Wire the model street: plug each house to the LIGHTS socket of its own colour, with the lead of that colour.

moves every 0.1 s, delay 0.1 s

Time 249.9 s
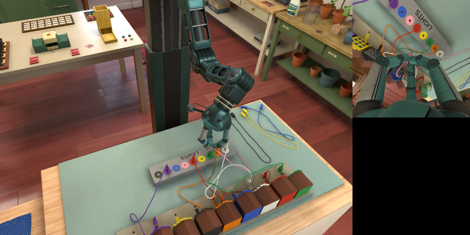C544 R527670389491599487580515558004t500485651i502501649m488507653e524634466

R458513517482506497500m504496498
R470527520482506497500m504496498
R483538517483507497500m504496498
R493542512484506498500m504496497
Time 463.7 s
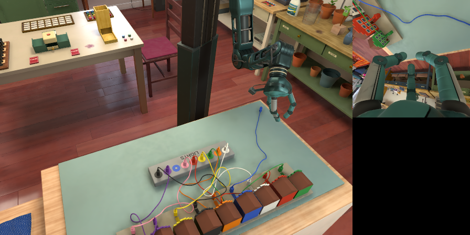C544 R599669425524592467560513579024t500480653i518510653m482510652e577656509

Re497486509
Re497485509
Re497484509
R500500500e497485508
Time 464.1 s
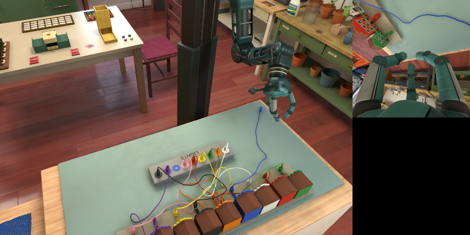C544 R599669425524592467560513579024t500480653i518510653m482510652e576651512

Re498487507
R500499500e498490505
Re499493503
hold
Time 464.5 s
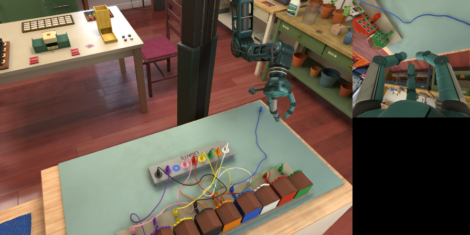C544 R599669425524591467560513579024t500480653i518510653m482510652e575645515

hold
R500500501
R498500507501501500500
R497500514504502500500
R495501522509506501500
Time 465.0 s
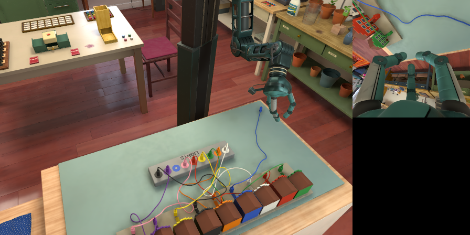C544 R599669426523592468560512579024t500480653i518510653m482510652e574644516

R493502527515510501500
R492504530520513501500
R492508532522514502500
R494516531524515502500
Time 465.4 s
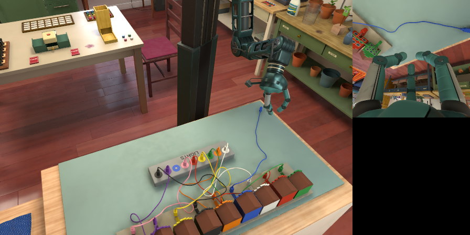C544 R596670438519597483570499571024t500480653i518510653m482510652e575644515

R496523528524515502500
R498531522524514502500
R500536516524514502500
R501539513524514502500
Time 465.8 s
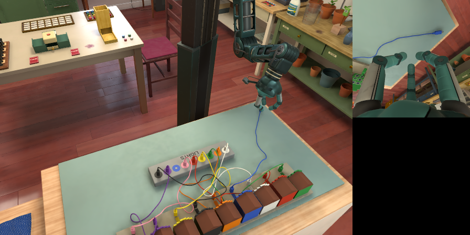C544 R594680450516598513584480551024t500480653i518510653m482510652e577642510

R501538511523514502500
R501533511520514503500
R502526510516513504500
R503520510511510504500
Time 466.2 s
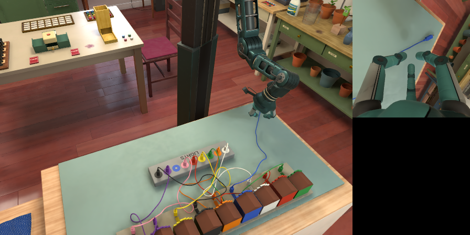C544 R594695456518590541592471524024t500480653i518510653m482510652e579637500

R503515509507507503500
R502510507504505502500
R501506504
R501503502500501501500
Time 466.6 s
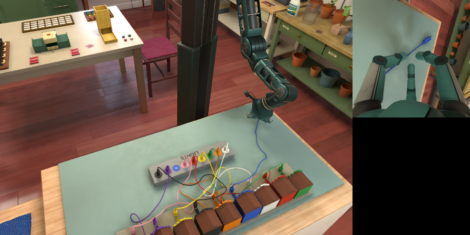C544 R595702460519585549596473509024t500480653i518510653m482510652e581634494

hold
hold
hold
R502500506503499498500
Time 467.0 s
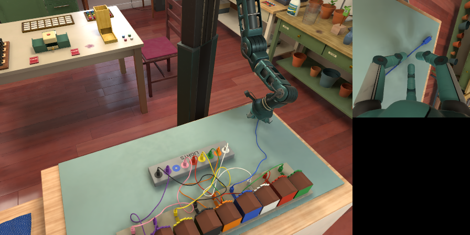C544 R596703460519585549596474508024t500480653i518510653m482510652e581634494

R505501512507499497500
R507502518512499496500
R510502523514499495500
R512503529515499494500
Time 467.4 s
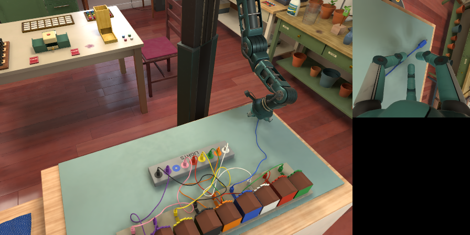C544 R597703465521579557595470507024t500480653i518510653m482510652e581633493

R513505531515499494500
R509508523512500495500
R505510513508500497500
R502508505505500498500
